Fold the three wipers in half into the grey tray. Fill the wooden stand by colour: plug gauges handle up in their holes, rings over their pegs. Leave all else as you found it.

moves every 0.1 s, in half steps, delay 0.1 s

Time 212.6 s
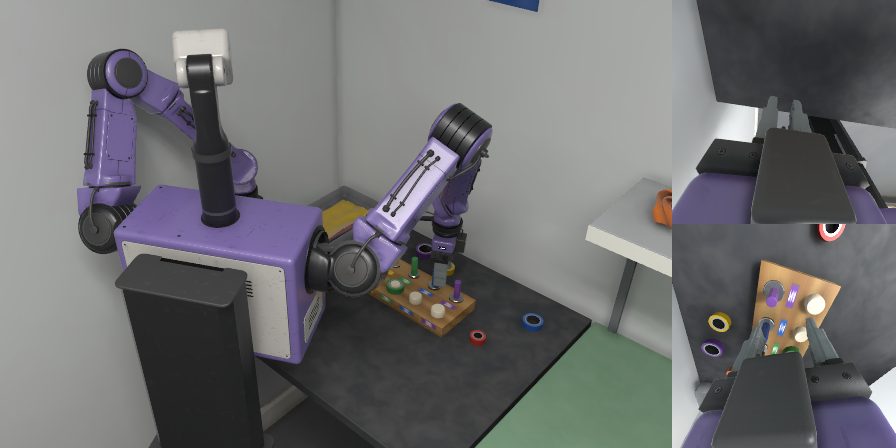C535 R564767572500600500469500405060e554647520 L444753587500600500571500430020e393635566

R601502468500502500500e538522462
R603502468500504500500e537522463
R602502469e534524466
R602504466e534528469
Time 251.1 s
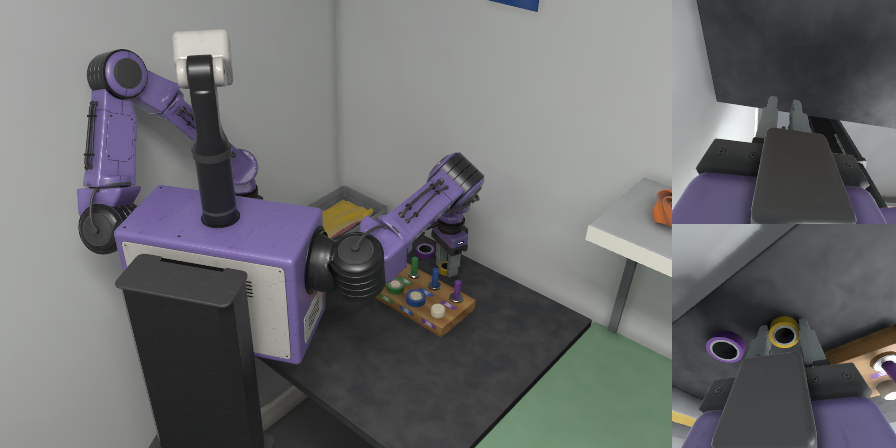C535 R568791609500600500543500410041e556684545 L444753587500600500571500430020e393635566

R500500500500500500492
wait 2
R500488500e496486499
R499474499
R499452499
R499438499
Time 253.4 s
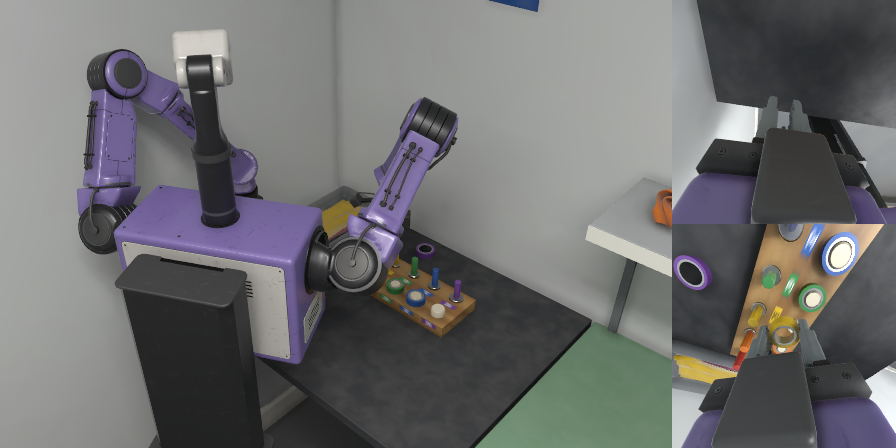C535 R526769595501600500482500402041e538651541 L444753587500600500571500430020e393635566

R474546490
R486540495
R491526498
hold
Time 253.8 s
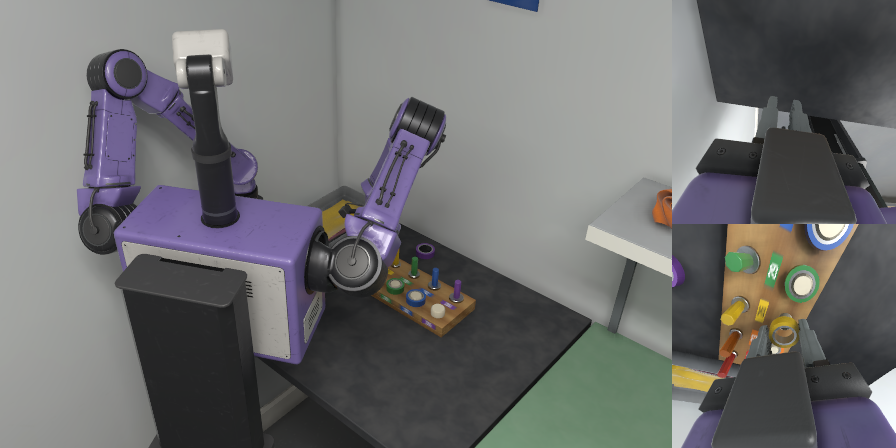C535 R522776593500600500479500402041e536654545 L444753587500600500571500430020e393635566

hold
hold
hold
hold
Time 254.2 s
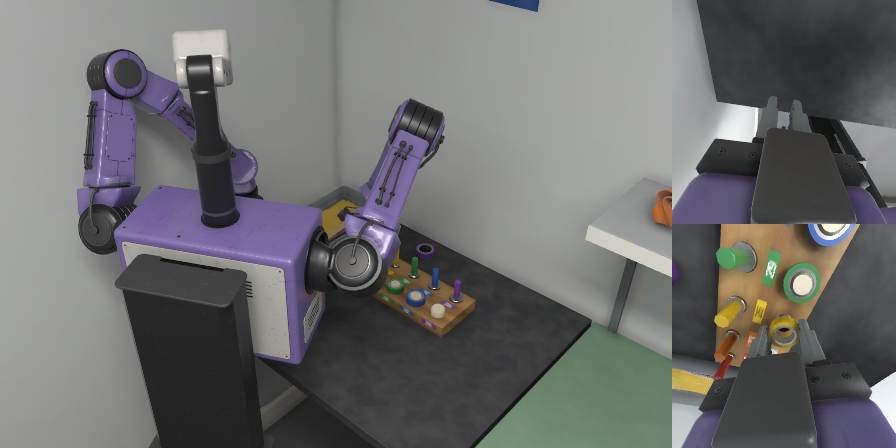C535 R521777593500600500479500402041e536655545 L444753587500600500571500430020e393635566

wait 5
R500504500
R501508501
R501512501
R501514501
R501514499
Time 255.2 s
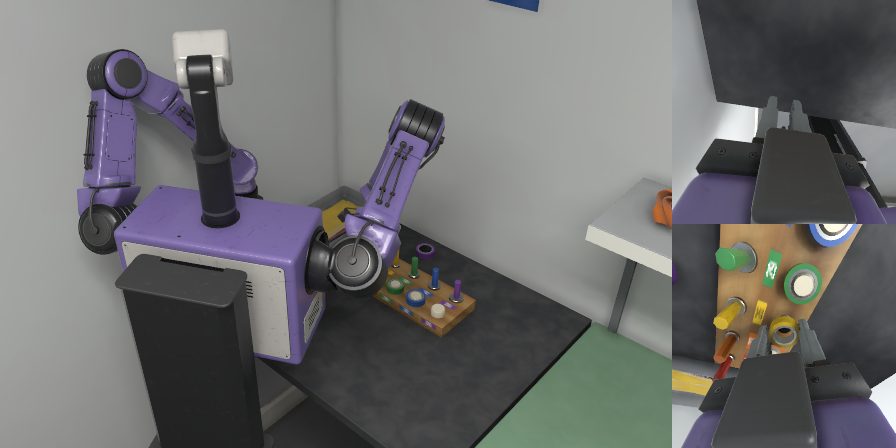C535 R522778593500600500479500402041e536656546 L444753587500600500571500430020e393635566

R500514497
R499512499
R500514500
R500514500
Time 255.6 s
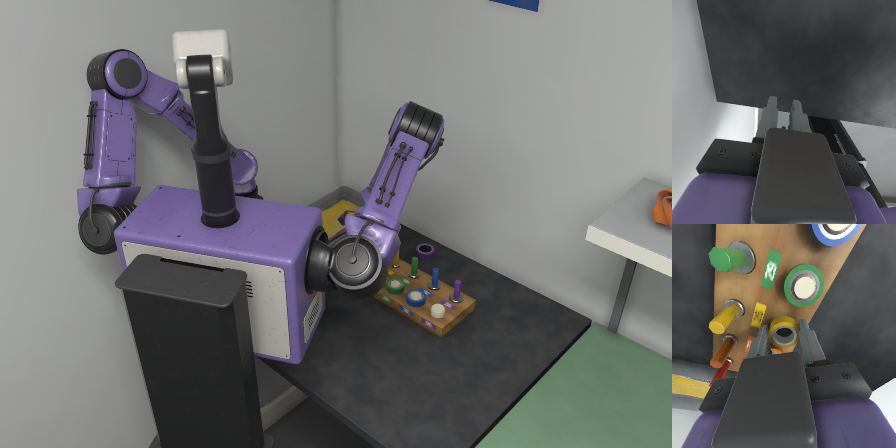C535 R522781593500600500479500402041e536657547 L444753587500600500571500430020e393635566

R500514500e495508509
R500514500e493506507
R500512500e495508509
R500512500e497508506
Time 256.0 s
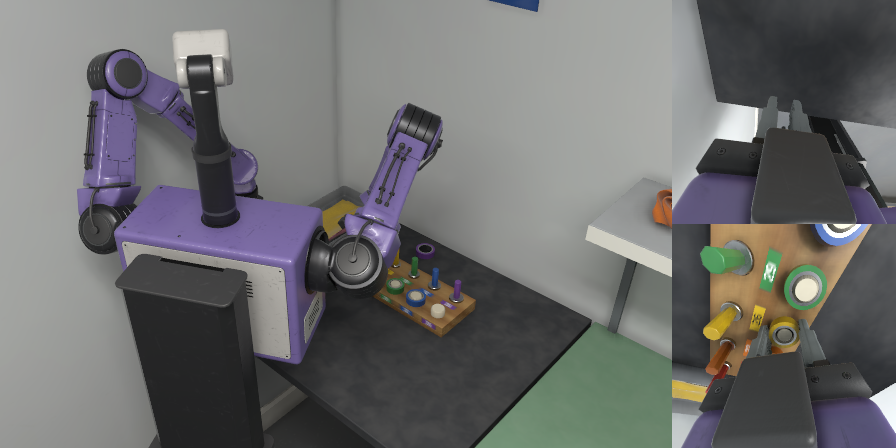C535 R522783593500600500479500402041e535659549 L444753587500600500571500430020e393635566

R500512500e497508506
Re499508504
R500500500
hold
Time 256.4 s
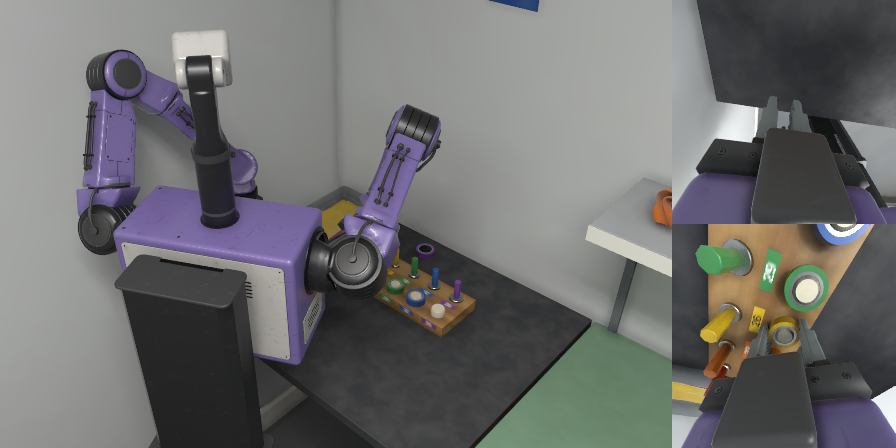C535 R522784593501600500479500402041e535659549 L444753586500600500571500430020e393635566

hold
hold
hold
hold
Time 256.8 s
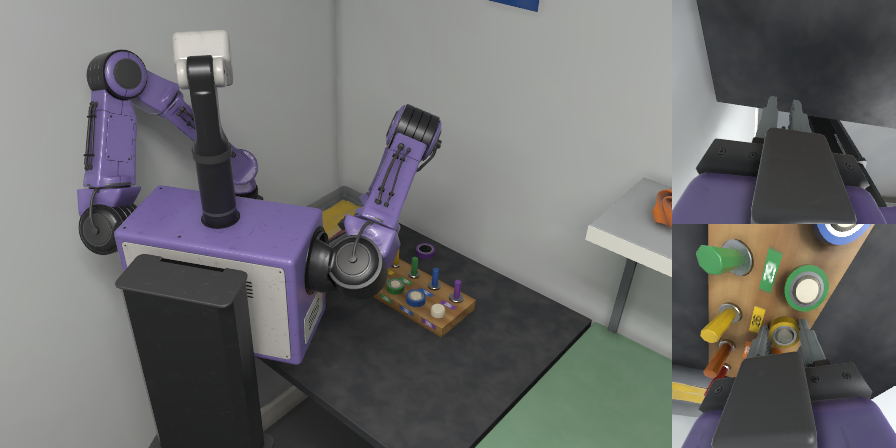C535 R522784593500600500479500402041e535659549 L444753587500600500571500430020e393635566

R500500500500500500522
hold
hold
hold
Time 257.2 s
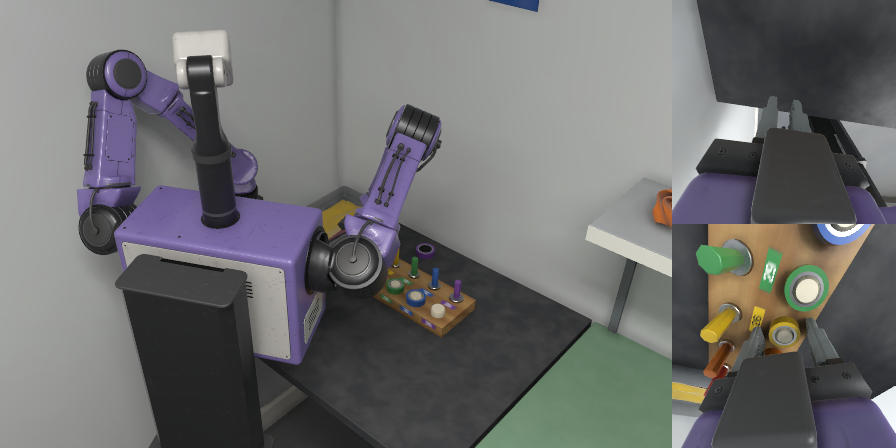C535 R522784593500600500479500402063e535659549 L444753587500600500571500430020e393635566

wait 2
R501488499
R501474499
R501452501
R503438503
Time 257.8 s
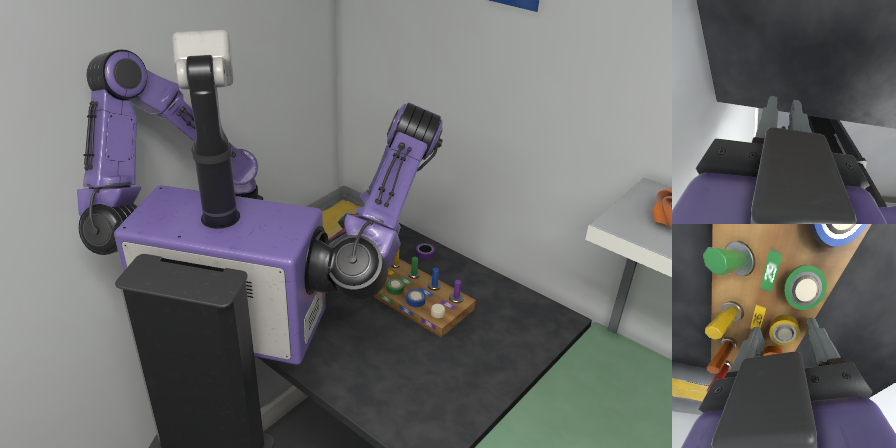C535 R522780593500600500479500402063e536657547 L444753587500600500571500430020e393635566

R510428509499494501500
R519430518499484501500e520472467
R530444530500474500500
R537462537500466497500
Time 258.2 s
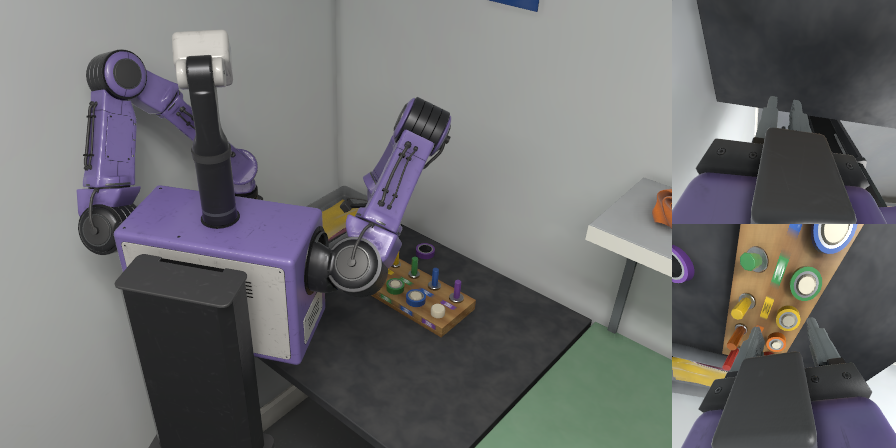C535 R524769596500600500486500401063e539652541 L444753586500600500571500430020e393635566

R543480542501462493500
R546492545501460493500
R547498546502458491500
R548500545502458491500
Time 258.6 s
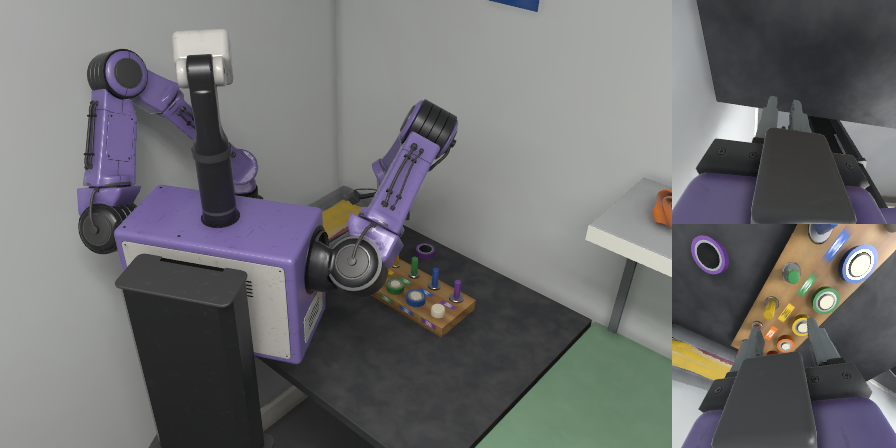C535 R532766603503600501509501400063e542655542 L444753587500600500571500430020e393635566

R548502545502458491500
R548502545502460491500
R547502546502460491500e505526515
R547500549502460491500e502526515
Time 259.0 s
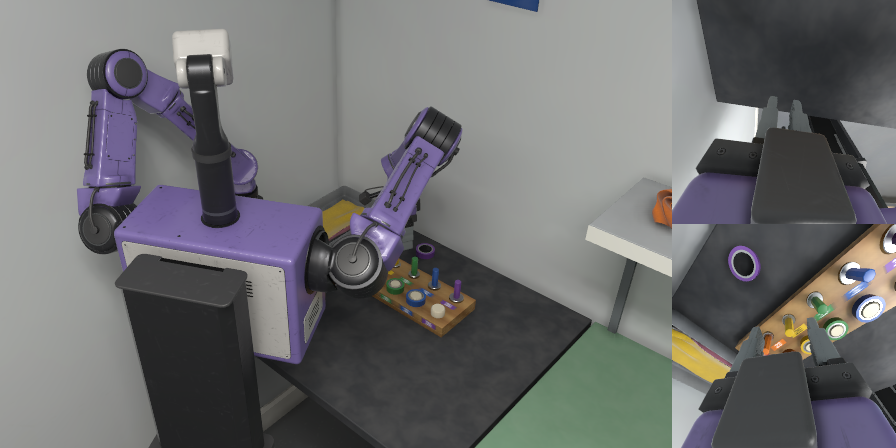C535 R540766611508600504533501405063e544659544 L444753587500600500571500430020e393635566

R549504548502458491500e504530517
R549512548502460491500
R550528549504466493500
R552542550504472493500
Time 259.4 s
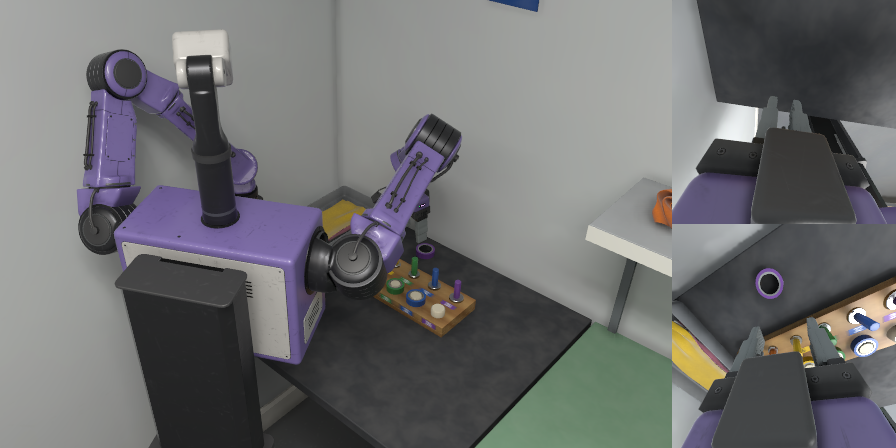C535 R548768619511599507554500416063e545665547 L444753587500600500571500430020e393635566

R549552548504478496500
R543554545504482496500
R534546537503488497500
R525536526503492497500
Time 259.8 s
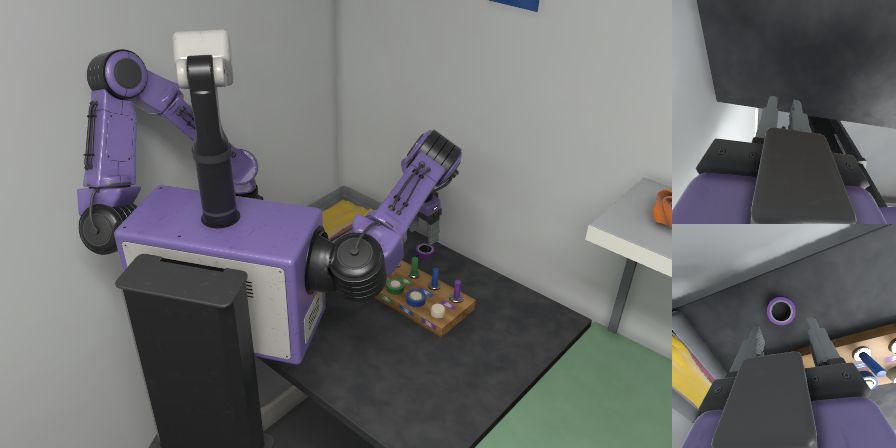C535 R556777627512599510563500422063e546677551 L444753587500600500571500430020e393635566

R513520515
hold
hold
hold
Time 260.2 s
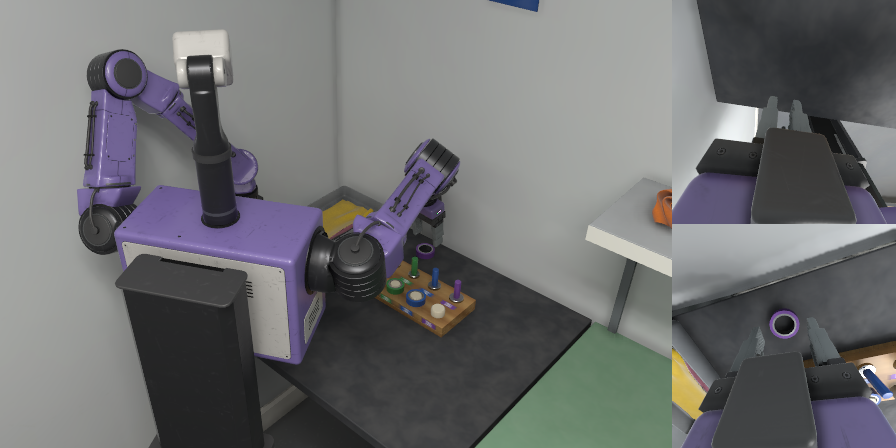C535 R557779629513599511564500424063e545680552 L444753587500600500571500430020e393635566

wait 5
R500508500500498500500
R499516499
R497528497501498499500
R494536497
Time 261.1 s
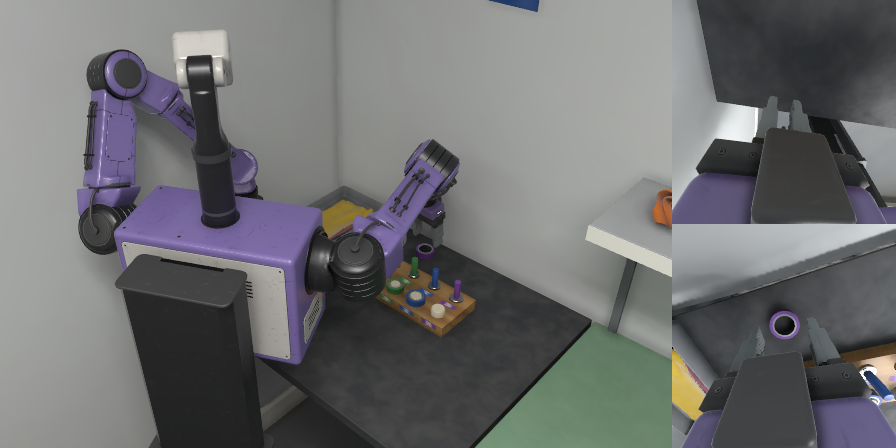C535 R557781629513599511565500424063e545681553 L444753587500600500571500430020e393635566

R496542496
R497542497
R499538499
R499528499
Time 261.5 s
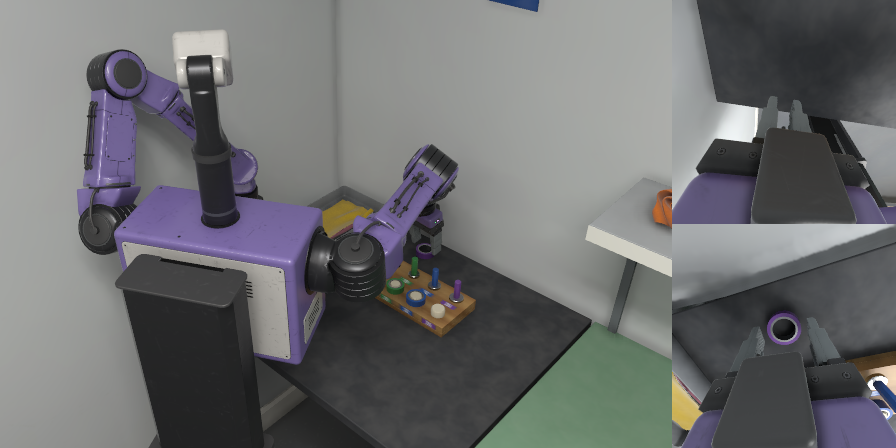C535 R557788628513598511565500424063e545685554 L444753587500600500571500430020e393635566

R499518499
hold
hold
hold
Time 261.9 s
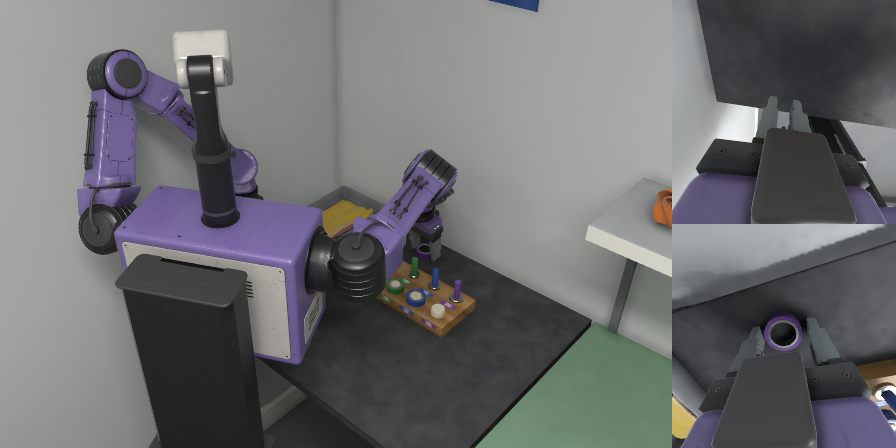C535 R557791628513598512565500424063e545687554 L444753587500600500571500430020e393635566

R500500500500500500492
hold
R500500500500500500492
hold
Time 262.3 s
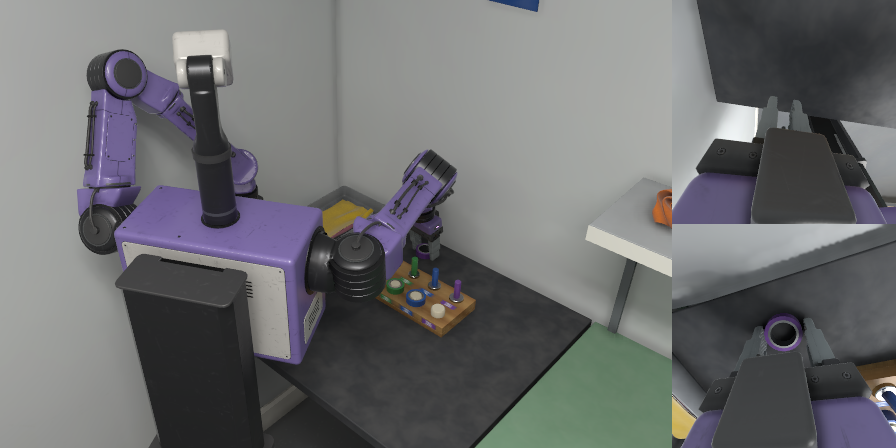C535 R557791628513598512565500424050e545687554 L444753587500600500571500430020e393635566

R500500500500500500492
hold
R500500500500500500492
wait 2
R500488500e496488502
R500474500
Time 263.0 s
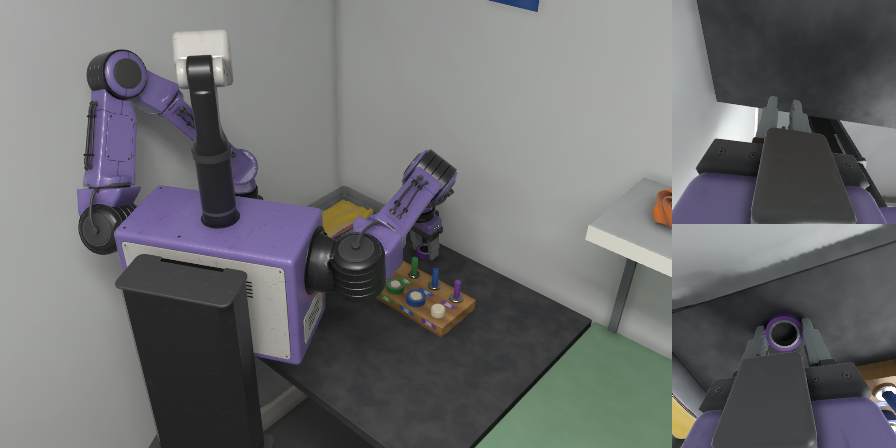C535 R557791628513598512565500424050e545687554 L444753587500600500571500430020e393635566

R500454500
R499438499
R500424492
R499416483499504501500
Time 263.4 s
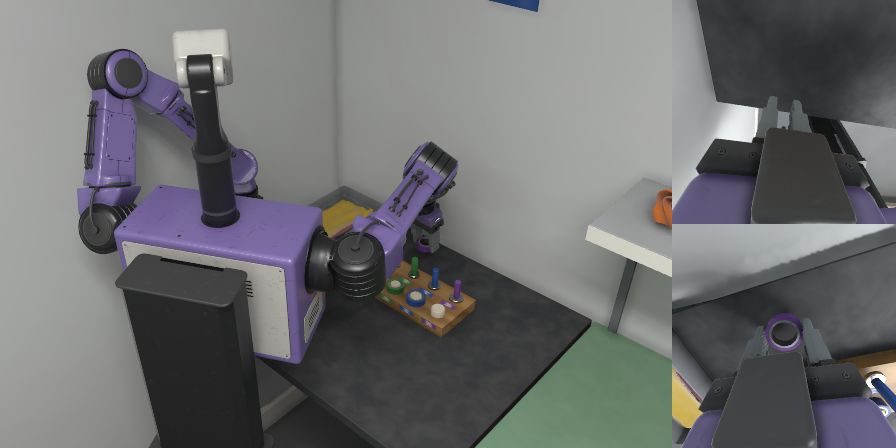C535 R556782628513598512565500424050e545680552 L444753587500600500571500430020e393635566

R500418462499510501500
R499428445499518501500e508420459
R500442426497524500500
R499458415497528500500
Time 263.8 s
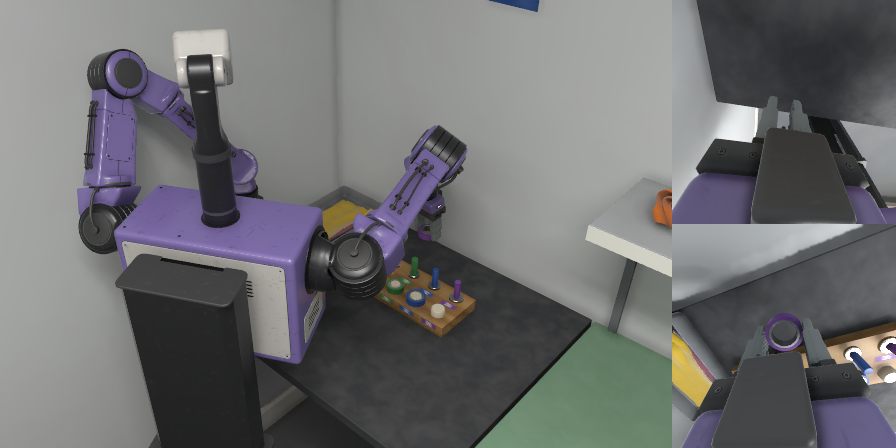C535 R556769620514598511559501419050e547667546 L444753587500600500571500430020e393635566

R499474407497532500500
R502488401500534500500
R502498398500536500500
R500502397500536500500e498450458
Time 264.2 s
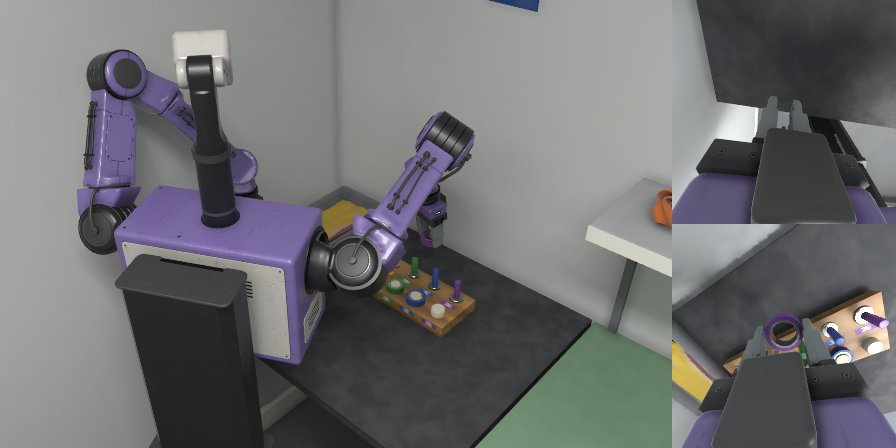C535 R557766604516598508543501410050e549656537 L444753587500600500571500430020e393635566

R499502395497536500500e493454461
R499502395497536500500e490456461
R500502397497536500500e491460459
R500502397499536501500e490462461
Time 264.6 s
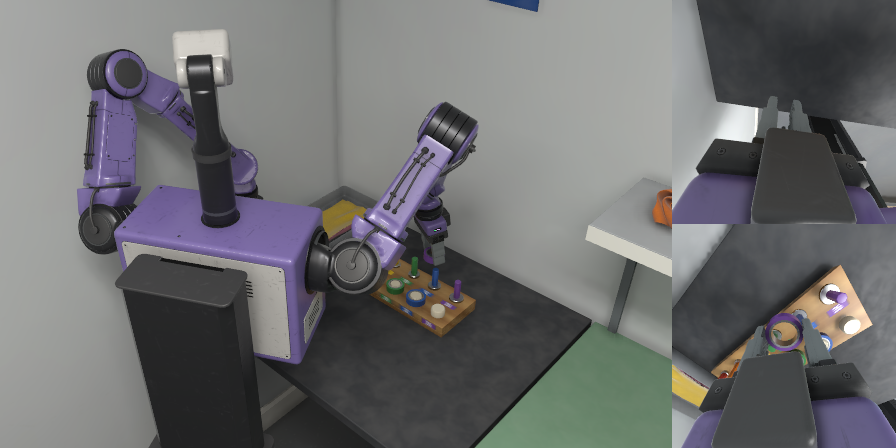C535 R557766587517598504524500403050e548649530 L444753587500600500571500430020e393635566

R500504397500536500500
R500504397500536500500
R499510401499536499500
R498516411497532500500
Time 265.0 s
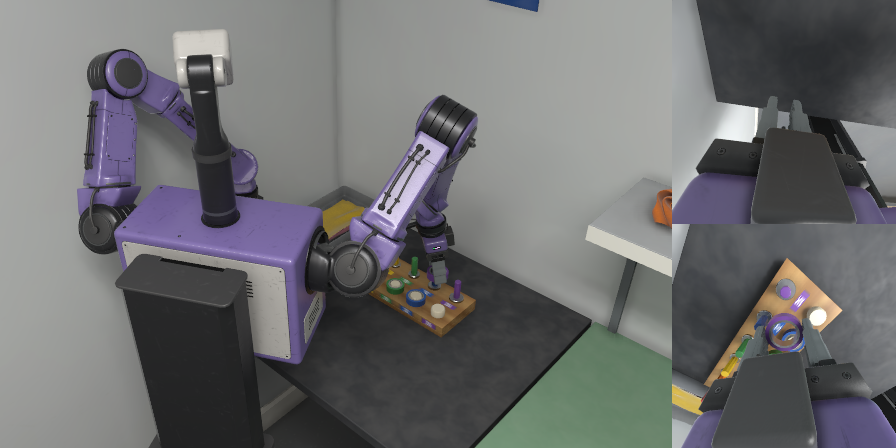C535 R557767570517598501503501400050e546643524 L444753587500600500571500430020e393635566

R499532431497524500500
R498544452
R499546472e489516539
R499540483
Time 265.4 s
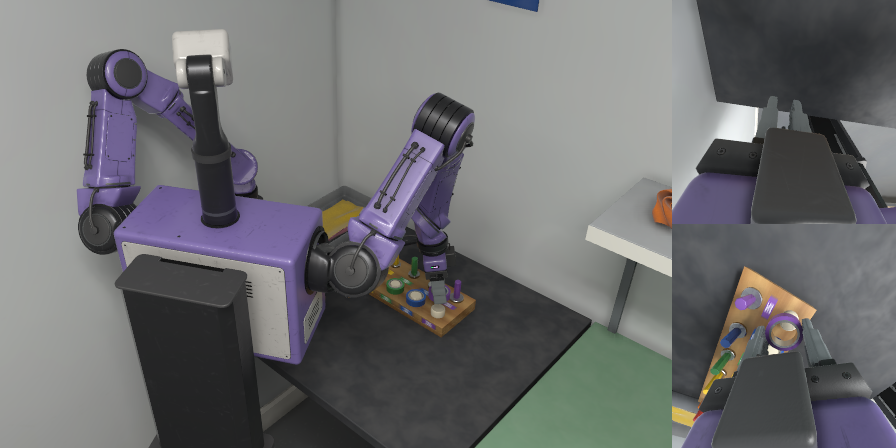C535 R557773560517599498492499400050e544643526 L444753587500600500571500430020e393635566

R500524492
hold
hold
hold
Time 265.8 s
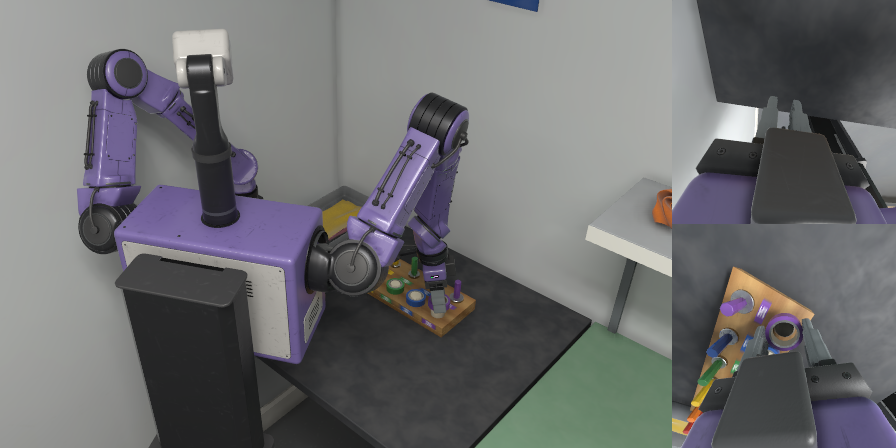C535 R557776559517598498492499400050e543644529 L444753587500600500571500430020e393635566

hold
hold
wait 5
R499502501
R499506501
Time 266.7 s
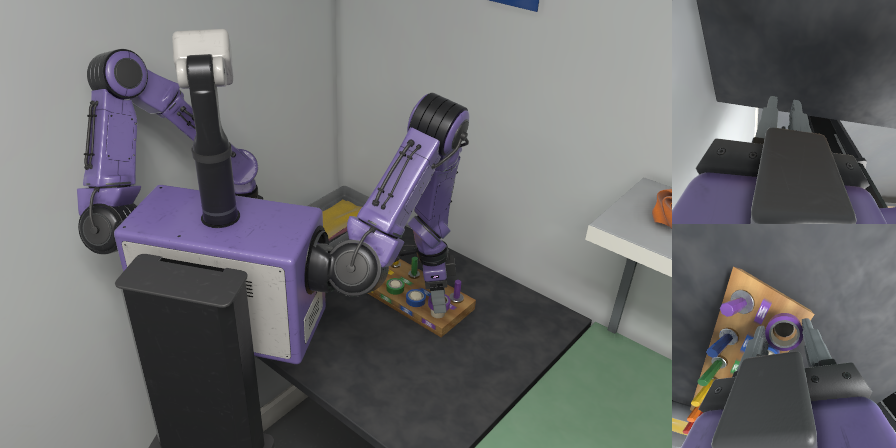C535 R557777559517599498492499400050e543645529 L444753587500600500571500430020e393635566

R499510501
R500514500
R500514500
R500514500
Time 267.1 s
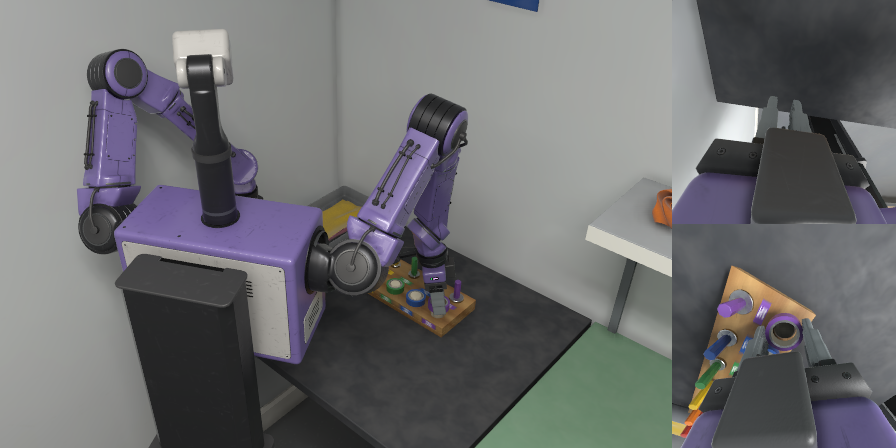C535 R557779560517598498492499400050e543646531 L444753587500600500571500430020e393635566

R500512500
R499514499
R500514500
R500514500
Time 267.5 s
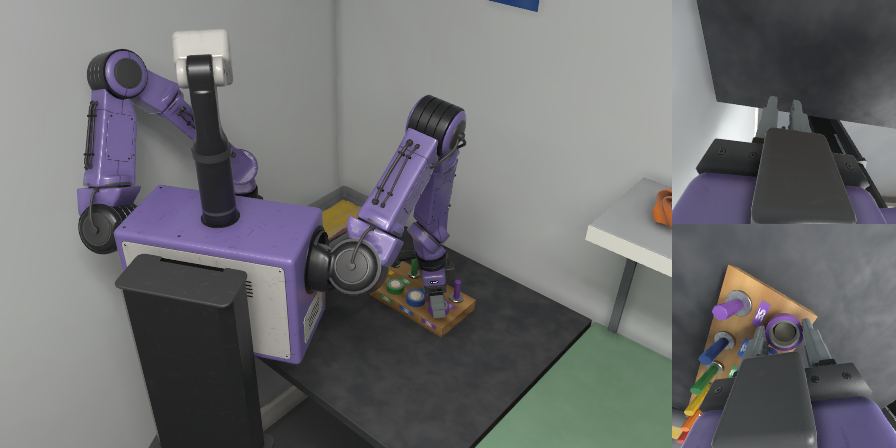C535 R557781560517599498492499400050e543648534 L444753587500600500571500430020e393635566

R500512500
R500512500
R500512500
R500514500
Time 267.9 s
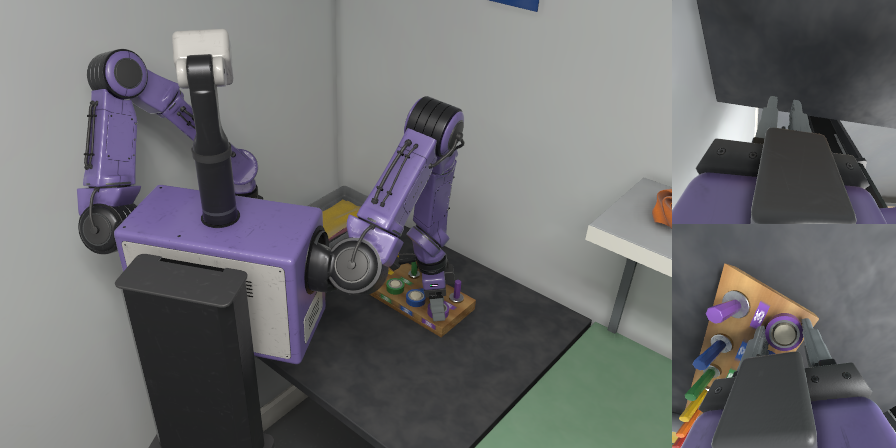C535 R557783560517598498492500400050e542649536 L444753587500600500571500430020e393635566

R500500500
hold
hold
hold
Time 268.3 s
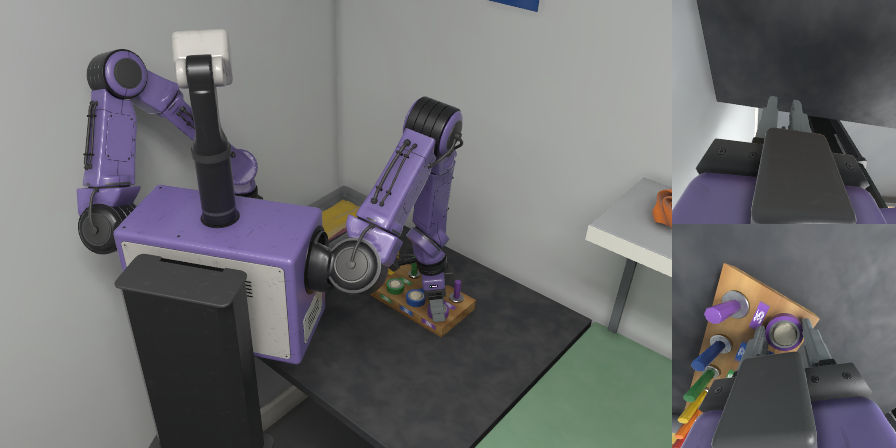C535 R557783560517598498492500400050e542649536 L444753587500600500571500430020e393635566

hold
hold
R500500500500500500512
hold
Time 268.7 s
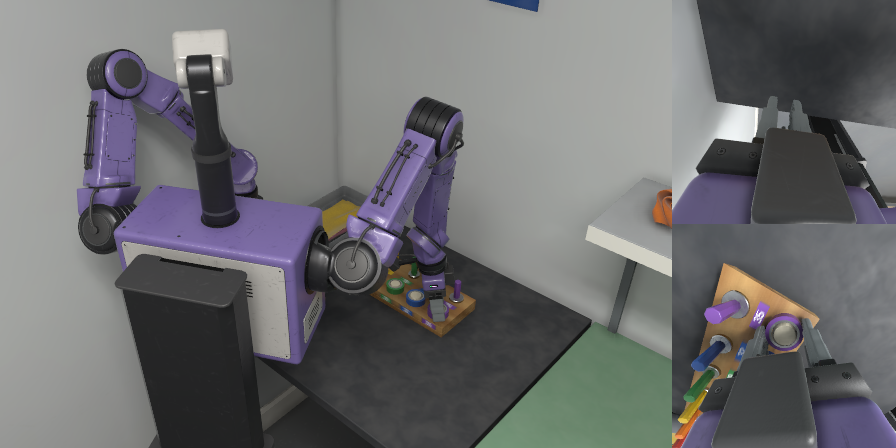C535 R557783560517598498492499400050e542649536 L444753587500600500571500430020e393635566

hold
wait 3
R500488500
R500476500
R497456500
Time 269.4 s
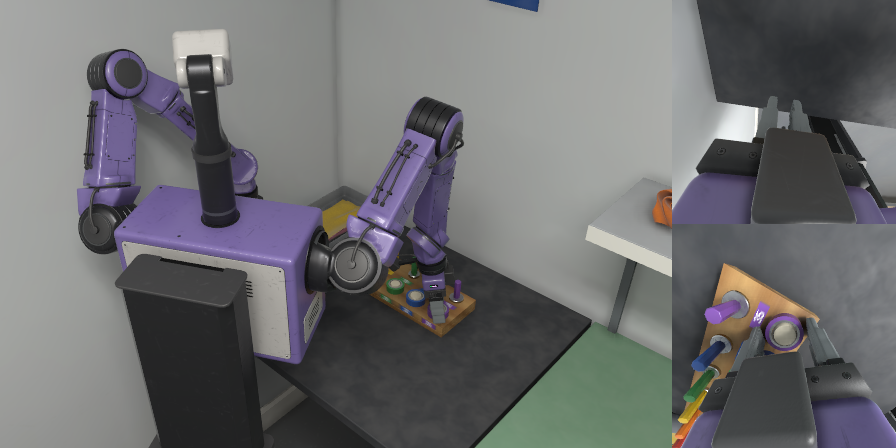C535 R557782560517598498492499400062e543648534 L444753587500600500571500430020e393635566

R492444503501498501500
R482434511500492503500
R471430520500486506500
R454432529499476507500e509474443
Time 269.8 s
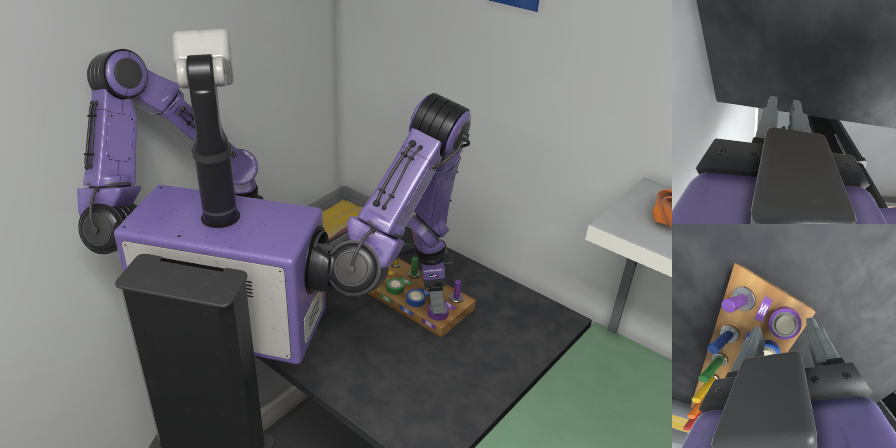C535 R555773561516599499495500400062e545642524 L444753587500600500571500430020e393635566

R442438536499468510500e508482453
R434444542498464511500e509490467
R430446547496462513500e512498475
R428446548498462514500e513502482
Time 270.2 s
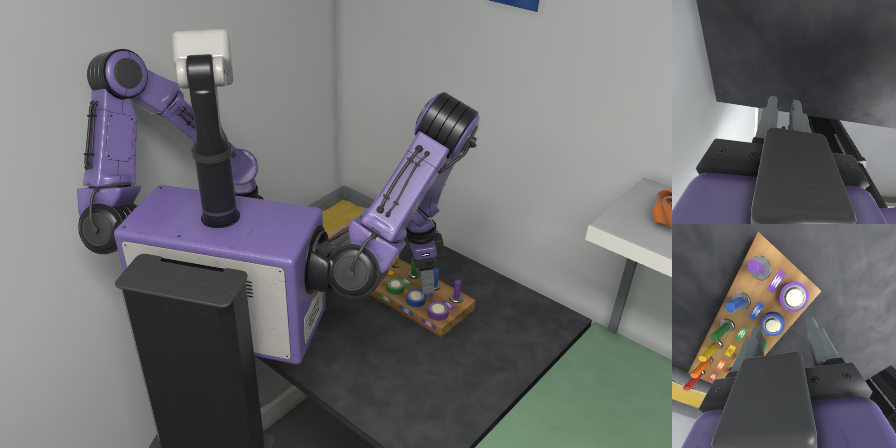C535 R545763567511599501513499401062e546640517 L444753587500600500571500430020e393635566

R430448547498464514500
R434452542499466513500
R441456538498470511500
R452466529498474509500
